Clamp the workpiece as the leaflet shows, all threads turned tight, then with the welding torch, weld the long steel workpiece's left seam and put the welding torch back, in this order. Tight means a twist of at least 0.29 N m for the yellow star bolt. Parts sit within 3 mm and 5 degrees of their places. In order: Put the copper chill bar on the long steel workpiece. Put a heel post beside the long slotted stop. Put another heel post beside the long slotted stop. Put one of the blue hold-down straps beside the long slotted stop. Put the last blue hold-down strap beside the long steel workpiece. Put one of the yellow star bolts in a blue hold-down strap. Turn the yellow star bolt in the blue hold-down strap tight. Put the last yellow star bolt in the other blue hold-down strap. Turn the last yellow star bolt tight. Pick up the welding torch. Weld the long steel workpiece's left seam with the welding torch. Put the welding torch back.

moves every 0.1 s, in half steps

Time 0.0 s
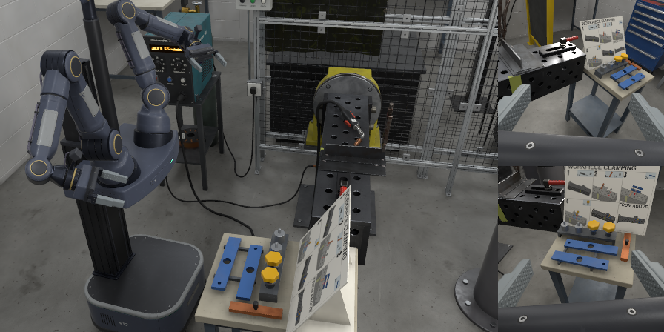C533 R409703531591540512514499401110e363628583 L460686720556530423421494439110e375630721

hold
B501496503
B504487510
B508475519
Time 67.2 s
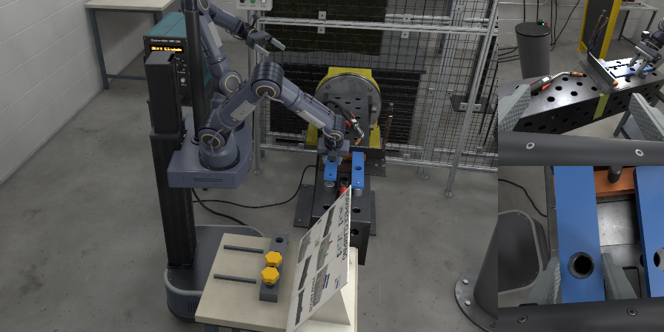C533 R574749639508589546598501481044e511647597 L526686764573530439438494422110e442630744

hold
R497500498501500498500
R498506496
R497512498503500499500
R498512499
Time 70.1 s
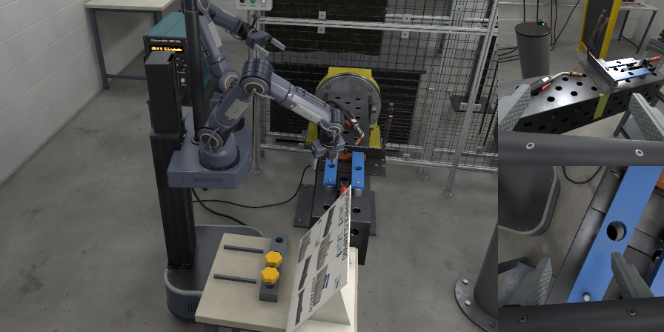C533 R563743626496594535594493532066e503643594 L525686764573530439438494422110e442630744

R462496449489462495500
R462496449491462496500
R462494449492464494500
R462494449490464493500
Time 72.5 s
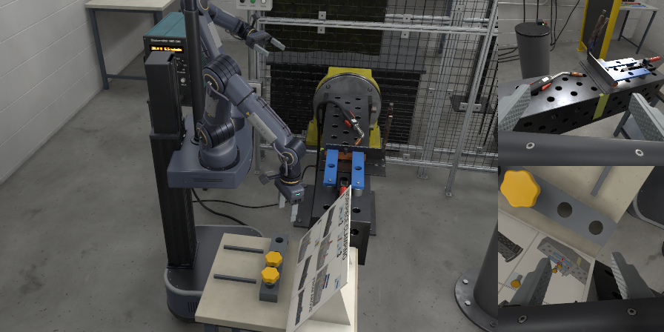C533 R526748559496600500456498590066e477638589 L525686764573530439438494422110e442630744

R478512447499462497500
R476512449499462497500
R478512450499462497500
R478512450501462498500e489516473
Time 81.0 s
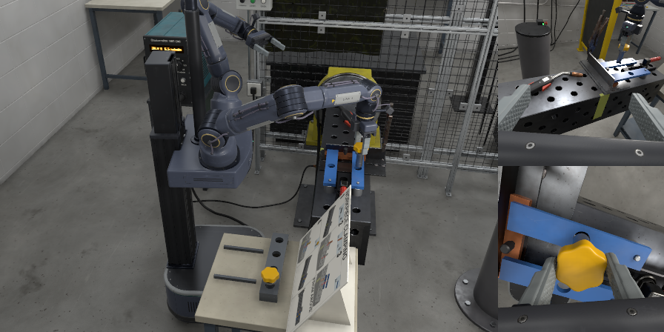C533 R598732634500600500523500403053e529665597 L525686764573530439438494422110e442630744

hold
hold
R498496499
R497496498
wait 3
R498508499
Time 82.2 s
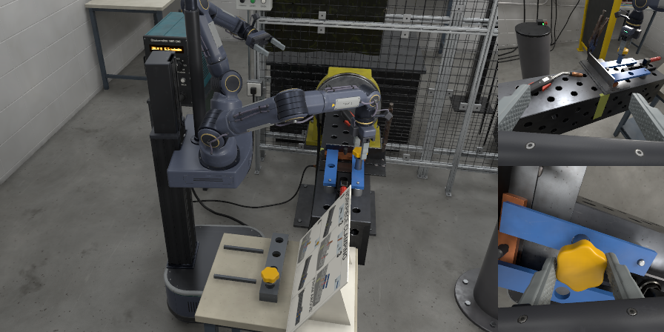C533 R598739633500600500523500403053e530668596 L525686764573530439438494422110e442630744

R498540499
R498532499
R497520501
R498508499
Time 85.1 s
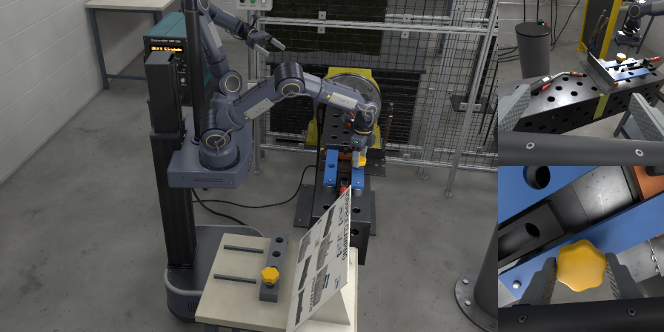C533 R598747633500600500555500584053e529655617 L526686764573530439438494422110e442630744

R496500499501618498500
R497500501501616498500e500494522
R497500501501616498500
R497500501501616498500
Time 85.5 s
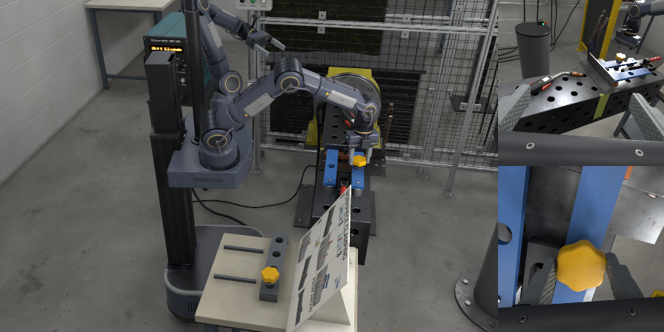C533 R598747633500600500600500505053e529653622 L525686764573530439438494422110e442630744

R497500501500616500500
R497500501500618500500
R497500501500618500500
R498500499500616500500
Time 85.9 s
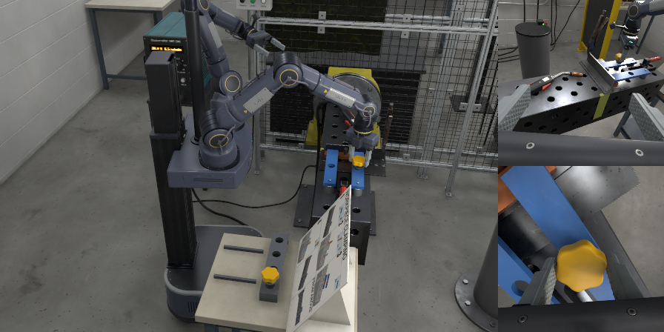C533 R598747633500600500578500437053e529652629 L525686764573530439438494422110e442630744

R498500499500612500500
R498500499500592500500e502502537
R498502499500572500500e502504547
R498502499500558500500e505514580
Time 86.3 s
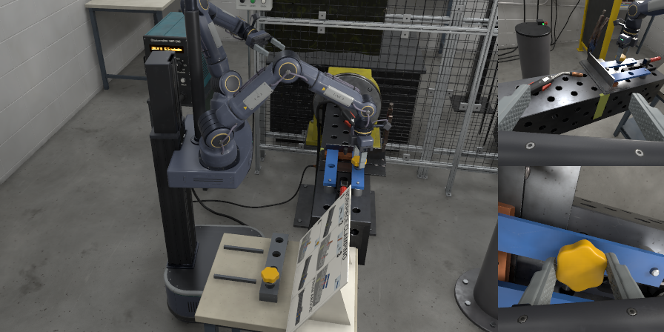C533 R598747633500600500511500401053e529652637 L525686764573530439438494422110e442630744

R498502499500552500500e508528608
R498500499500536500500e505528587
hold
hold
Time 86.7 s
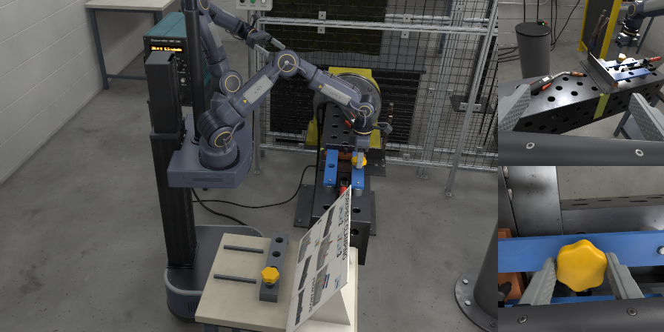C533 R598747633500600500485500401053e529656652 L526686764573530439438493422110e442630744

hold
R498502499500500500510
hold
hold
hold
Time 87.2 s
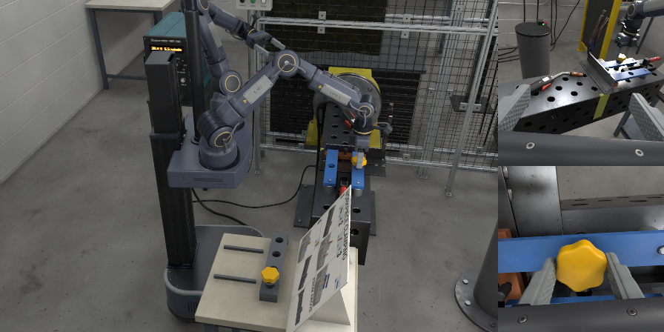C533 R598747633500600500485500401060e529656653 L525686764573530439438494422110e442630744

hold
hold
R498498499500494500500
R498498499500458500500
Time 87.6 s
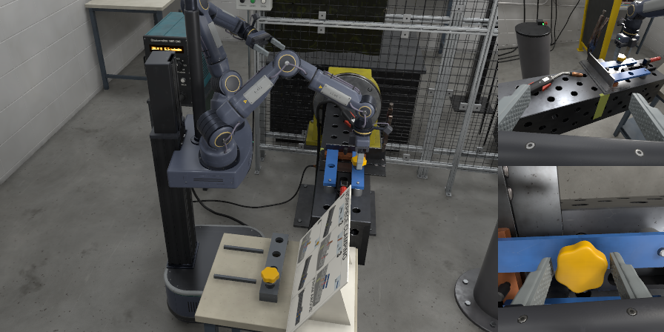C533 R598748633500600500486500401063e529656652 L525686764573530439438494422110e442630744

R498498499500414500500
R498498499500390500500
R498498499501386498500
R498498499501384498500
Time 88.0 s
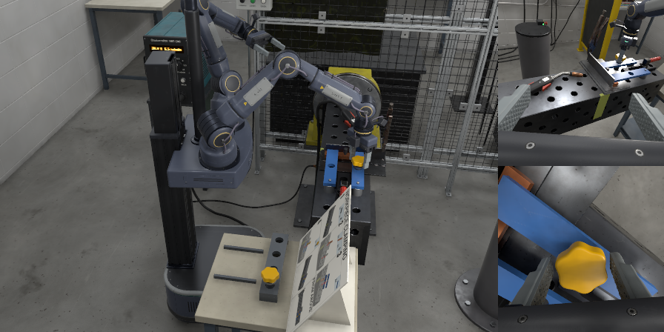C533 R598747633500600500562500421063e529654646 L525686764573530439438494422110e442630744

R498498496500384500500
R497500498500382500500
R498498499500384500500
R498498499500384500500
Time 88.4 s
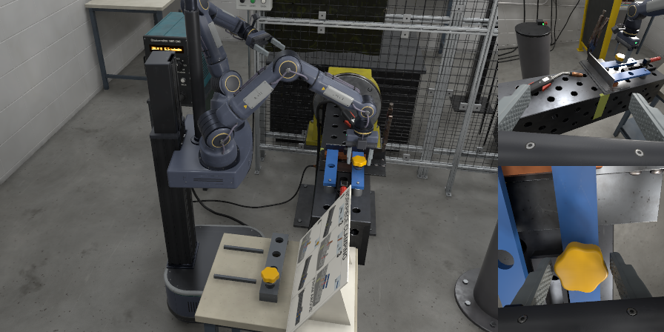C533 R598747633500600500600500494063e529652639 L525686764573530439438494422110e442630744

R498498499501382498500
R498500499501384498500
R498498499500386500500
R498498499500384500500
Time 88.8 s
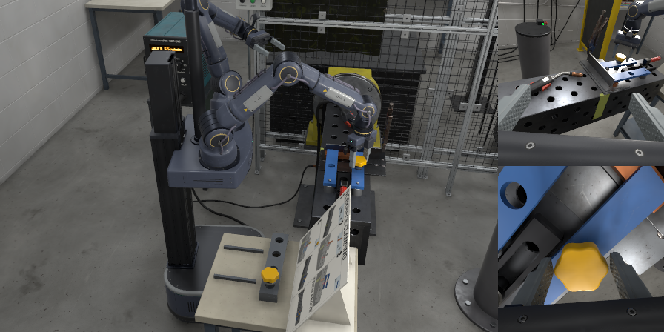C533 R598747633500600500579500561063e529652631 L525686764573530439438494422110e442630744

R498500499500382500500
R498500499500382500500
R497498501500382500500
R497498501500384500500
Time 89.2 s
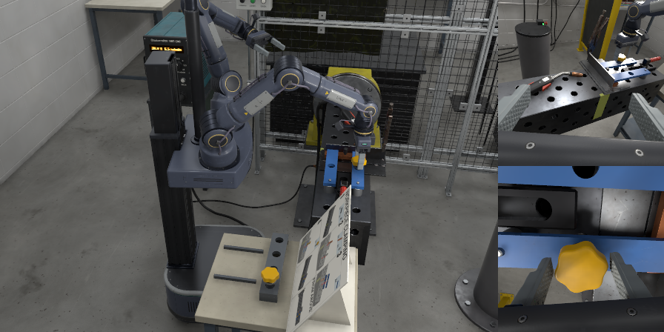C533 R598748633500600500505500600063e529653624 L525686764573530439438494422110e442630744

R498498499500386500500
R498498499501384498500
R498498499501382498500
R498500499500384500500
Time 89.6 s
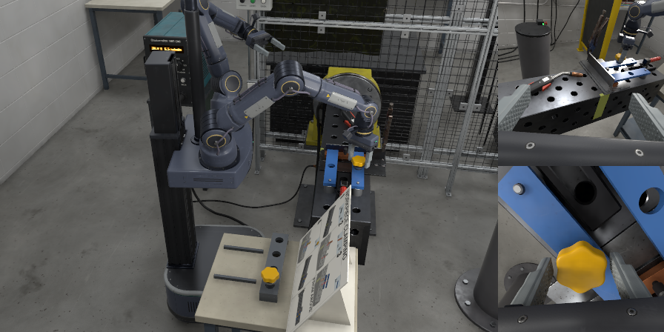C533 R598747633500600501423500564063e529654618 L525686764573530439438494422110e442630744

R498500499498384499500
R498500499498382499500
R498498499500384500500
R497498501500384500500
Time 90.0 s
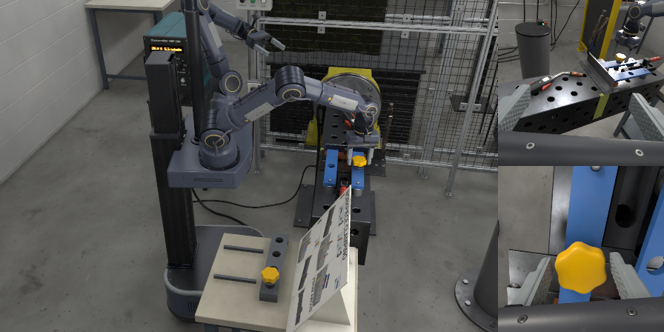C533 R598747633500600500401500485063e530657612 L525686764573530439438494422110e442630744

R497498501500386500500
R498500499500386500500
R500500500500382500500
R500498500501382498500
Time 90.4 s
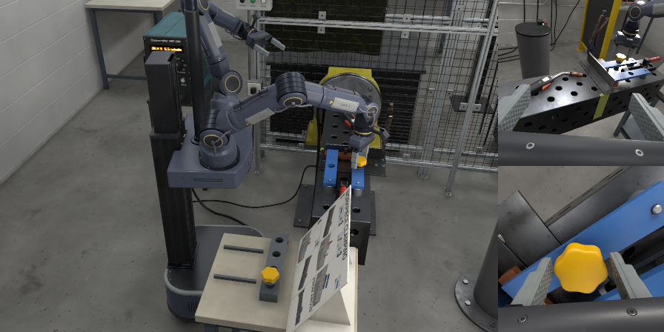C533 R598748633500600500445500417063e530660607 L525686764573530439438494422110e442630744

R498498499501388498500
R497500498500428500500
R497500501500470500500
hold
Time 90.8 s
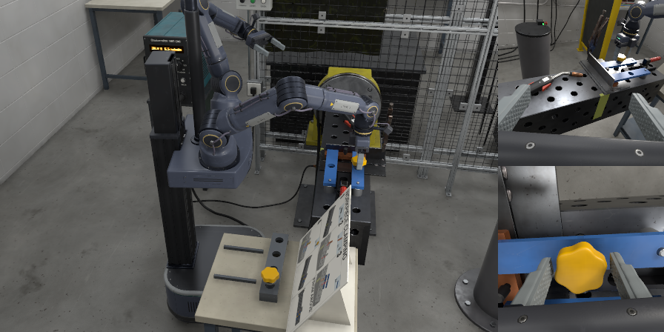C533 R598748633500600500485500401063e530662604 L525686764573530439438494422110e442630744

hold
R498498499500502500460
R498498499500500500460
R497498501500500500460
hold
R498498499500500500460
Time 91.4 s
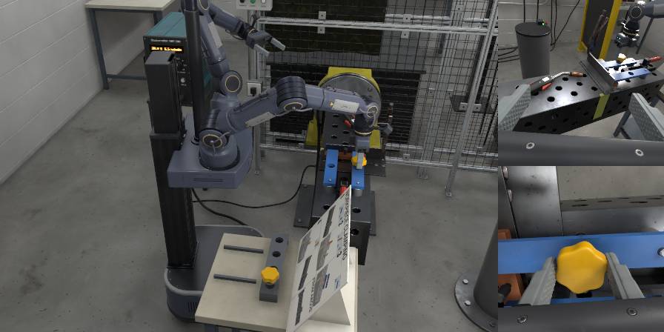C533 R598748633500600500485500401053e530662604 L525686764573530439438494422110e442630744

R498498499500500500490
R498498499500506500490
R498498499500542500490
R498498499500586500500
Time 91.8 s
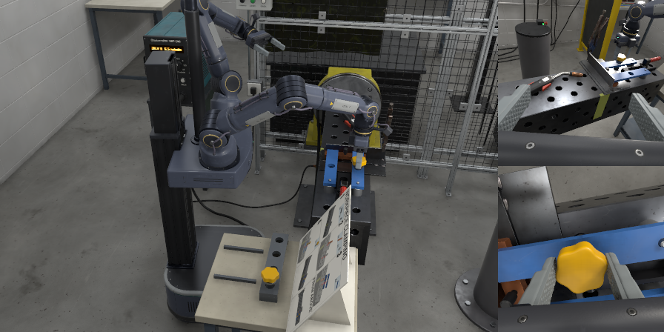C533 R598748633500600500466500406053e530661605 L525686764573530439438494422110e442630744

R498498499500610500500
R498498499500616500500
R498498499500614500500
R498498499500616500500
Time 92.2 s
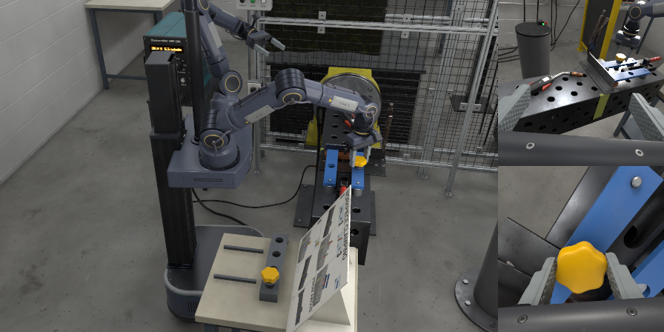C533 R598748633500600500408500461053e530658610 L525686764573530439438494422110e442630744

R498498499502616501500
R498498499502618501500
R498498499502618501500
R500498500500618500500
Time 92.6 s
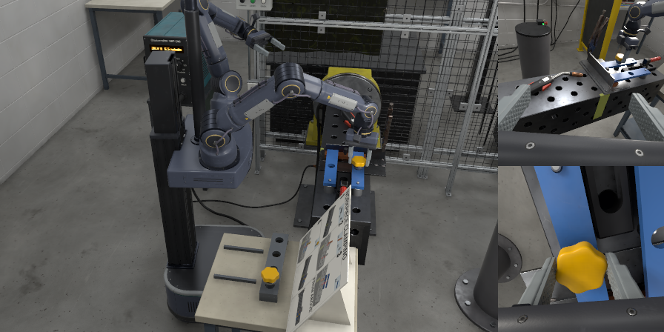C533 R598748633500600500410500543053e529655615 L525686764573530439438494422110e442630744

R500498500500618500500
R500498500502616501500
R500498500502616501500
R500498500502616501500
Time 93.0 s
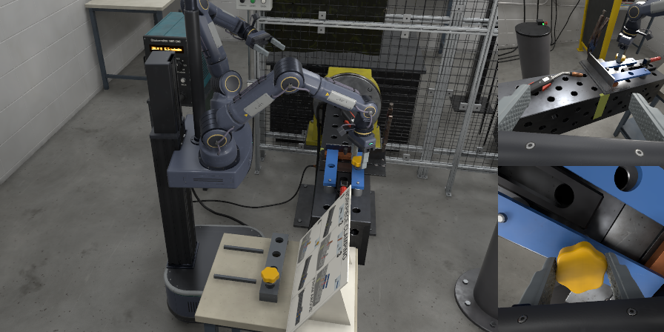C533 R598748633500600500472500596053e529653621 L525686764573530439438494422110e442630744

R500498500502616501500
R500498500502616501500
R501498498502616501500
R501498498501616498500
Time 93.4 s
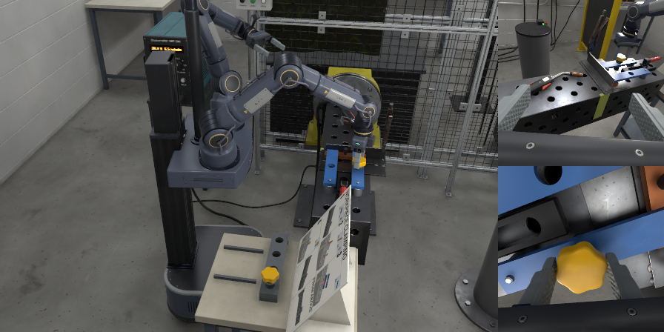C533 R598748633500600500542500591053e529652628 L525686764573530439438494422110e442630744

R501500498501618498500
R501500498501616498500
R499500497501616498500
R499500497500616500500
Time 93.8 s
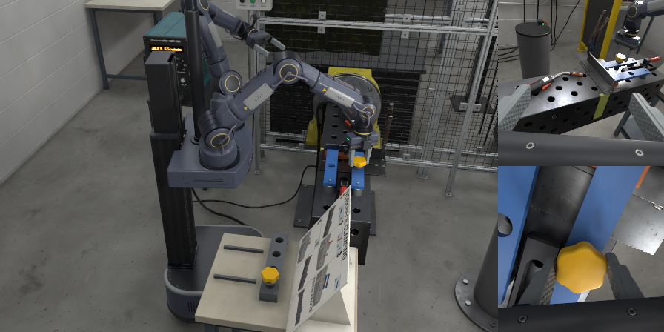C533 R598748633500600500598500518053e529652635 L526686764573530439438494422110e442630744

R499500497500616500500
R499500497500616500500
R499500497500616500500
R499500497500616500500
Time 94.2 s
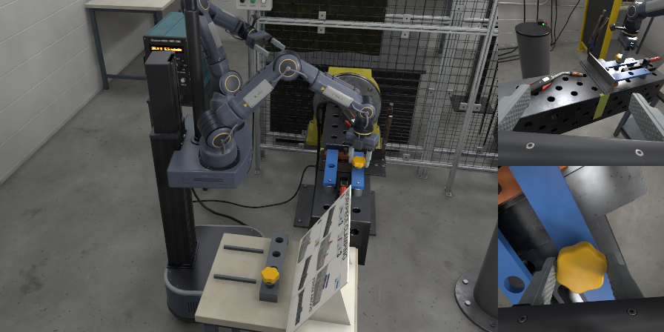C533 R598748633500600501579500439053e529653642 L525686764573530439438494422110e442630744

R498500499500616500500
R498500499500614500500
R498500499500616500500
R498500499500612500500e505518544
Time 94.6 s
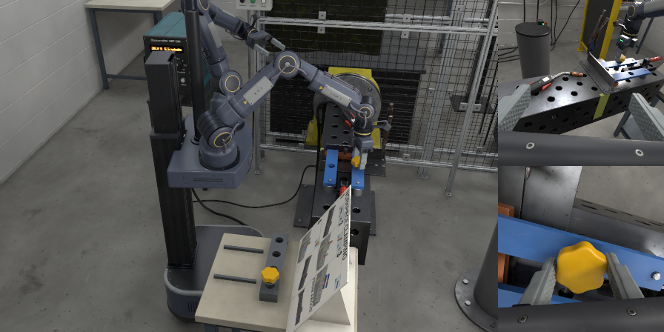C533 R598748633501600500508500400053e529655649 L526686764573530439438494422110e442630744

R498498499500572500500
R498498499500532500500
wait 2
R498498499500498500510
hold
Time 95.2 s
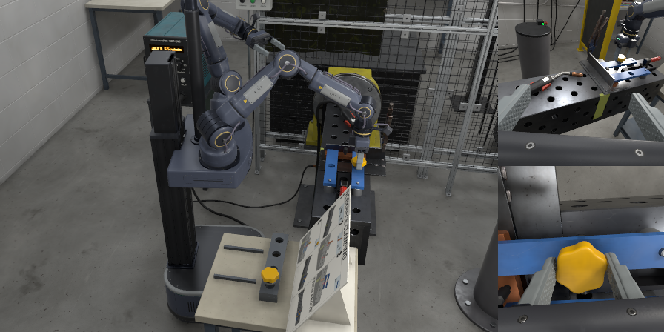C533 R598748633501600500485500401053e530657653 L525686764573530439438494422110e442630744

hold
hold
R498500499500494500500
R497500498500458500500
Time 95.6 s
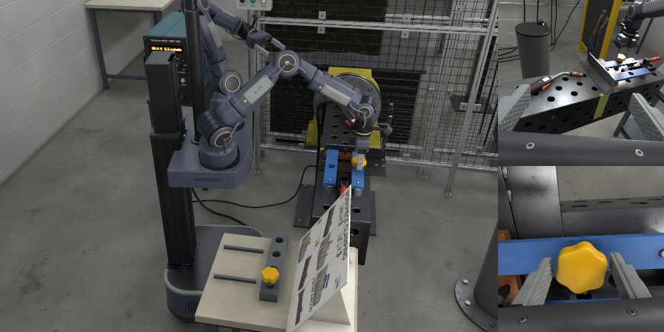C533 R598748633501600500485500401063e530657653 L525686764573530439438494422110e442630744

R497498498500414500500
R497498498500388500500
R498500499500386500500
R498500499500386500500
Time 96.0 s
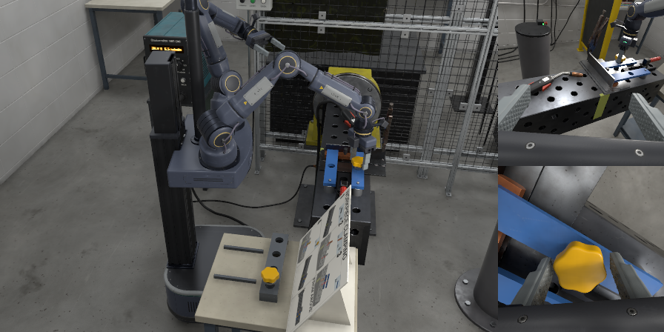C533 R598748633500600500553500415063e529654647 L525686764573530439438494422110e442630744

R498498499500382500500
R498498499500382500500
R497498501500384500500
R498498499500386500500
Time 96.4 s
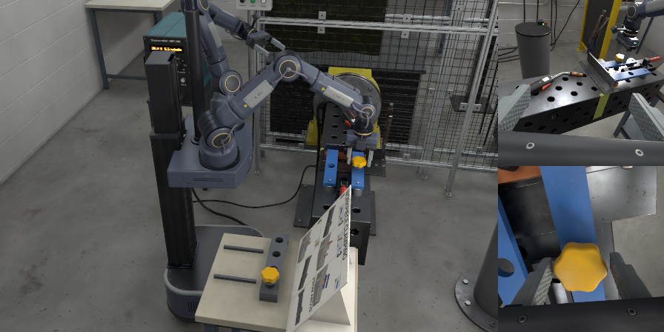C533 R598748633500600500598500483063e529653639 L525686764573530439438494422110e442630744

R498498499500382500500
R498498499501384498500
R498500499501386498500
R498498499500384500500
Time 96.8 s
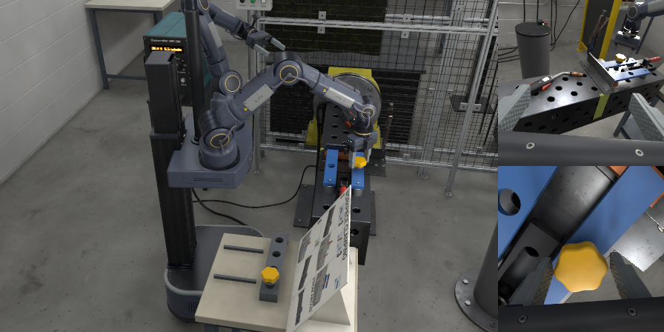C533 R598748633501600500578499563063e529652632 L525686764573530439438494422110e442630744

R498498499500386500500
R498498499500384500500
R498500499500386500500
R498498499500382500500
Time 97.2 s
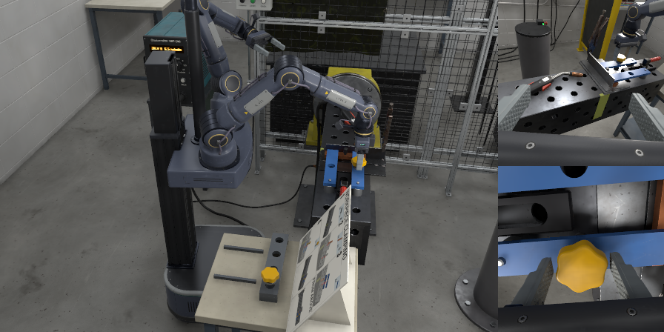C533 R598748633500600500518500598063e529653625 L525686764573530439438494422110e442630744

R498498499500382500500
R498498499498384499500
R497500501501382498500
R497500501500382500500
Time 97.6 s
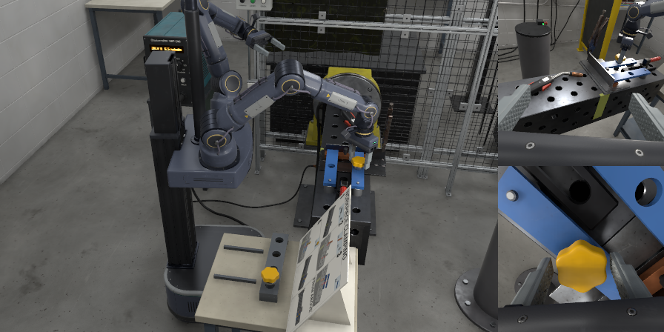C533 R598748633500600500430500572063e529655618 L525686764573530439438494422110e442630744

R498500499500384500500
R498498499500386500500
R498498499500386500500
R497498501501384498500
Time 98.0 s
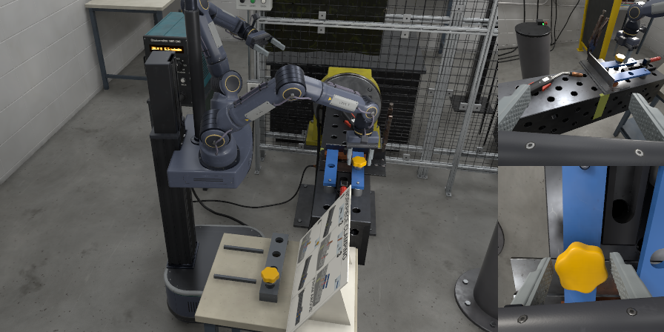C533 R598748633500600500400500496063e530657613 L525686764573530439438494422110e442630744

R497500501501384498500
R498498499500384500500
R498498499498384499500
R498498499501384498500
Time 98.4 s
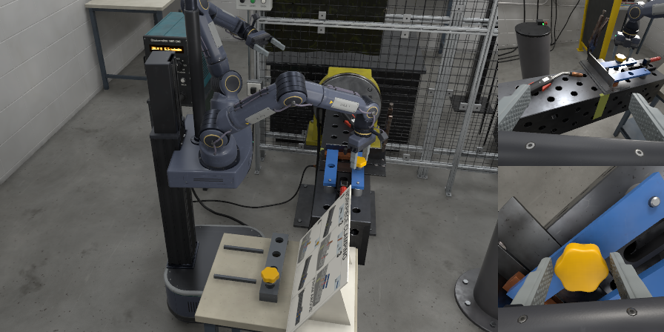C533 R598748633500600500429500430063e530660607 L525686764573530439438494422110e442630744

R498500499500390500500
R498500499500426500500
hold
R497498501500494500500
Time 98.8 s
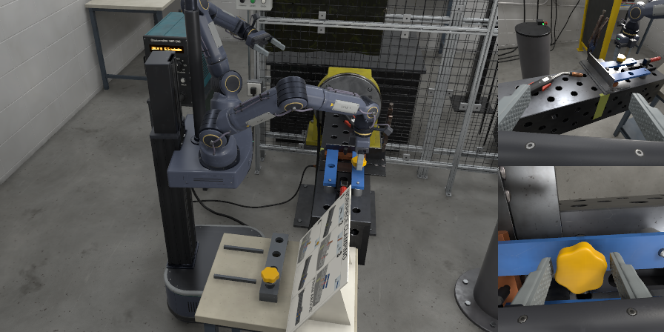C533 R598748633500600500485500401063e531662604 L526686764573530439438494422110e442630744

hold
hold
R498498499501502498460
R498498499501502498460
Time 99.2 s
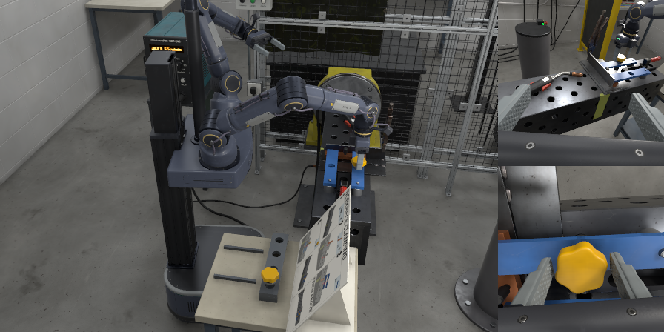C533 R598748633500600500485500401063e531662604 L525686764573530439438494422110e442630744

R498498499500500500460
R498500499500500500460
R498500499500506500490
R498500499500542500490
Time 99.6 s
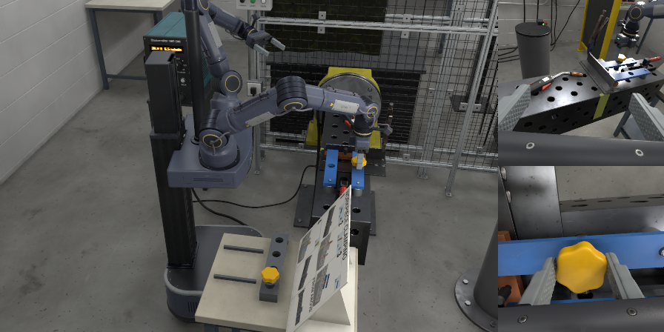C533 R598748633500600501484501401053e530662604 L525686764573530439438494422110e442630744

R498500499500586500490
R498500499500610500500
R498500499499614502500
R498500499500616500500
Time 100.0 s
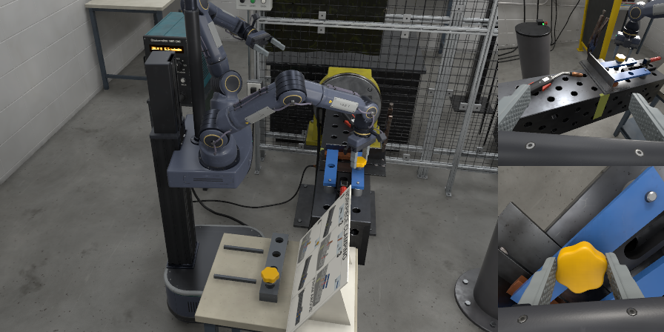C533 R598748633501600500417501443053e530659608 L525686764573530439438494422110e442630744

R498500499500616500500
R498500499502616501500
R498500499502616501500
R498500499502616501500
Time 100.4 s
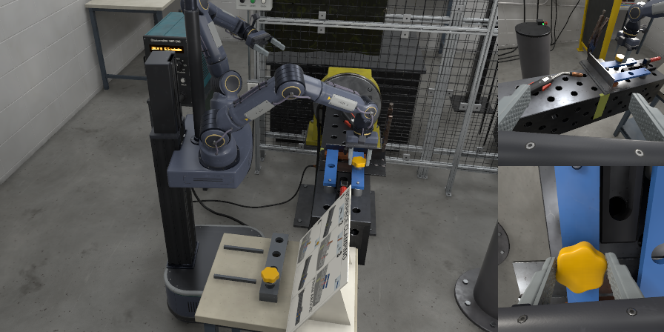C533 R598748633501600500403501524053e530656614 L525686764573530439438494422110e442630744

R500500500502614501500
R500500500502616501500
R500500500502618501500
R500500500502616501500
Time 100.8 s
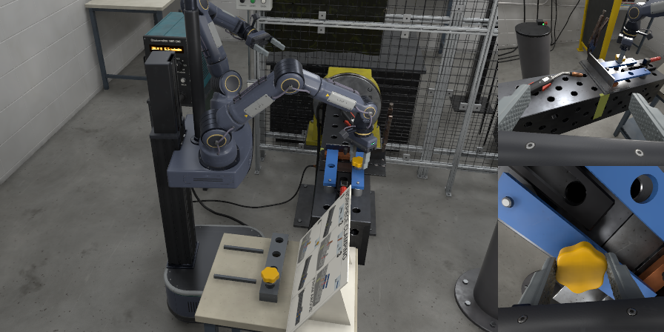C533 R598748633501600500452500588053e529654620 L525686764573530439438494422110e442630744

R500500500502616501500
R500500500502618501500
R500500500502614501500
R501500498502616501500
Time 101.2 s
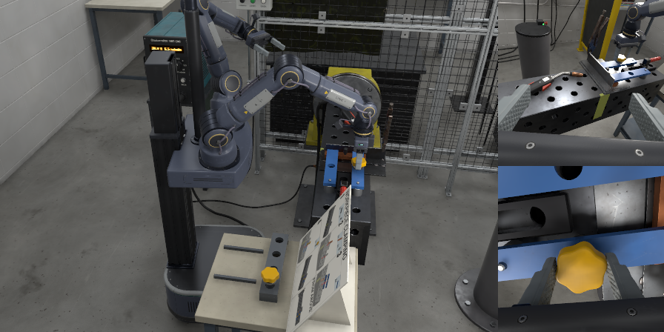C533 R598749633500600499533500594053e529653627 L525686764573530439438494422110e442630744

R501500498503618499500
R501500498501616498500
R501500498501618498500
R501500498501616498500
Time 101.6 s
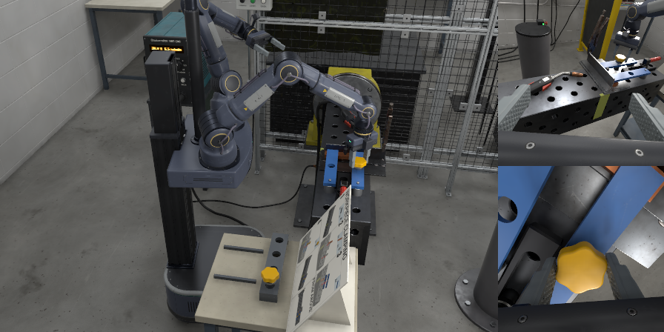C533 R598749633500600500592500538053e529652633 L525686764573530439438494422110e442630744

R499500497501616498500e500502540
R499500497500618500500
R499500497500616500500
R499500497500616500500
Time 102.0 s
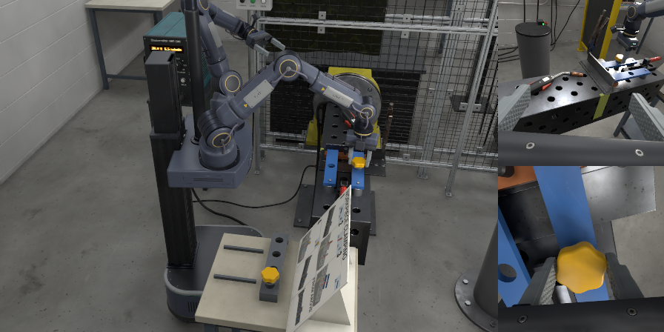C533 R598749633500600500591500457053e530653641 L525686764573530439438494422110e442630744

R499500497500616500500
R499500497500618500500
R498500499500618500500
R498500499500618500500
